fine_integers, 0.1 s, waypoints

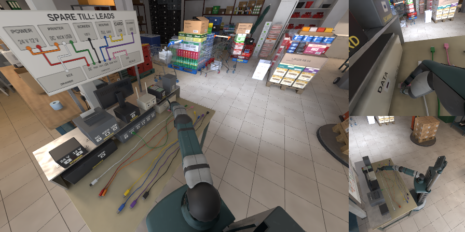R 861 -249 23, 63 40 -67, 25 -92 -31, 0, tips 14 39 124, 18 50 125, 6 43 69. Base. Head -28 42. Camera 13 134 766, 66 -35 -67, -47 -88 0
86093,-24927,2342,-25567,-1722,-9994,0,1370,3903,12432,1751,5034,12521,629,4333,6898,0,0,0,-4902,7338

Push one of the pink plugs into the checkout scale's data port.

86301,-25261,2163,-25398,-1120,-9903,0,1547,4481,12281,1826,4819,12429,630,4347,6984,-53,0,1,-4846,7338
